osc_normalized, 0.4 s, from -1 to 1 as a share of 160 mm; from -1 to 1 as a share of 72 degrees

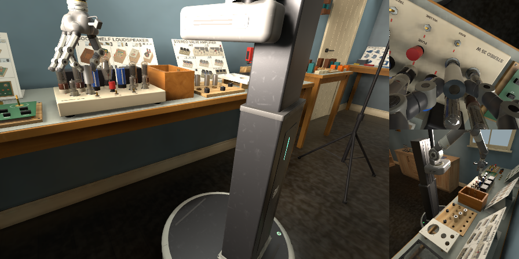R 512 281 985, -1 4 -100, -14 99 4, 24, tips 0 -25 175, 30 108 170, 0 22 177, -30 101 174. Base. Camera -289 625 1086, 57 -71 -41, -77 -64 4

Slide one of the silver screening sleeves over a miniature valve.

[0.001, 0.000, -0.148, 0.000, 0.000, 0.000, 0.88, 0.000, 0.000, 0.000, 0.000, 0.000, 0.000, 0.000, 0.000, 0.000, 0.000, 0.000, 0.000, 0.000, 0.000, 0.000]
